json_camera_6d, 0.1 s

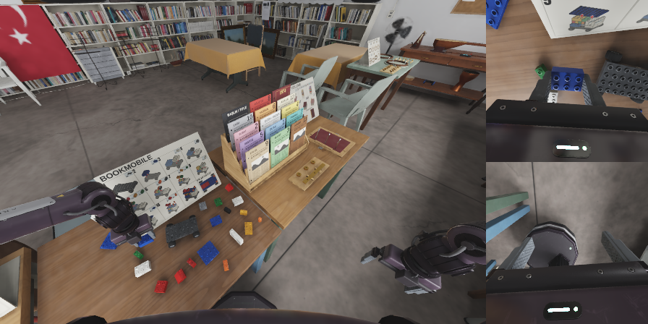R 450 352 511, 0 70 71, 77 45 -44, 110. L -375 294 619, -1 70 72, 86 -36 36, 47. Base. Head 0 46. Camera 716, 0 -70 -72
{"right": {"position": [0.450, 0.352, 0.511], "rotation": [0.633, -0.551, 0.544, 0.774, 0.453, -0.442], "gripper": 0.110}, "left": {"position": [-0.375, 0.294, 0.619], "rotation": [-0.510, -0.618, 0.598, 0.860, -0.363, 0.359], "gripper": 0.047}, "base": [0.000, 0.000, 0.000], "head": [-0.001, 0.798]}

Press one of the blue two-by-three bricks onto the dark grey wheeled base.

{"right": {"position": [0.450, 0.353, 0.511], "rotation": [0.633, -0.552, 0.543, 0.774, 0.454, -0.442], "gripper": 0.110}, "left": {"position": [-0.333, 0.274, 0.638], "rotation": [-0.449, -0.639, 0.625, 0.894, -0.324, 0.311], "gripper": 0.037}, "base": [0.000, 0.000, 0.000], "head": [0.001, 0.800]}
